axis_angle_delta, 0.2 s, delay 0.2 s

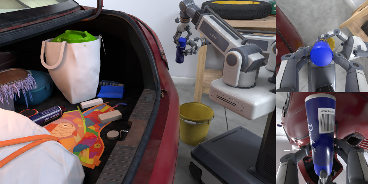R 551 124 783, 10 98 -19, -95 4 -31, 48, tips 0 -32 145, 12 33 146, -12 33 147. L 531 135 838, 32 -20 -93, -7 -98 19, 44, tips 0 31 145, 12 -31 146, -12 -29 147. Camera -618 1126 1193, 78 -45 -43, -51 -86 -2

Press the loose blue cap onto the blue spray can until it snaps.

right position: 0.1 -0.1 -0.1; rotation: 0.01 0.08 -1.00 0.2; gripper: 3.3; thumb: 0.0 2.9 -1.1; index: 0.0 -2.5 -0.6; middle: 0.0 -2.4 -0.7
left position: 0.1 0.0 -0.1; rotation: 0.12 -0.05 0.99 0.2; gripper: 5.0; thumb: 0.0 0.4 0.0; index: 0.0 -0.4 0.0; middle: 0.0 -0.4 0.0
